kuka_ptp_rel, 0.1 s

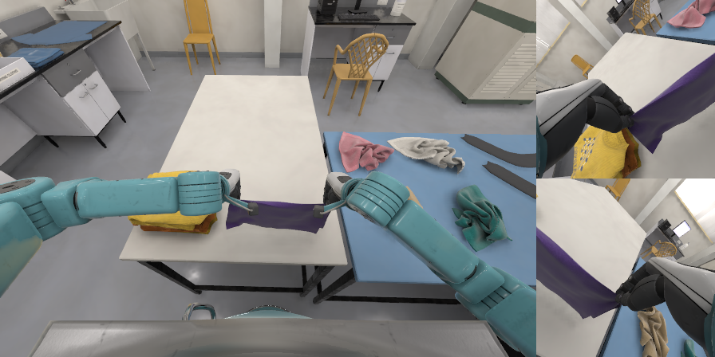R joints 24 33 -41 134 10 -98 53, 398 -165 983, 3 0 -100, 100 -4 3, 0, tips 17 42 124, 22 52 126, 4 42 123. L joints 63 35 -84 127 24 -92 85, 409 92 983, 3 0 -100, -100 4 -3, 0, tips 12 -41 124, 22 -48 125, 5 -50 125. Torso joints 397. Base. Head 0 52. Camera 115 0 1447, 62 0 -79, 0 -100 0

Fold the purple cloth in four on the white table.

R: PTP_REL {A1 -0.09, A2 0.05, A3 -0.08, A4 0.43, A5 0.16, A6 -0.33, A7 -0.08}
L: PTP_REL {A1 -0.15, A2 -0.09, A3 -0.07, A4 0.27, A5 -0.20, A6 -0.30, A7 0.19}
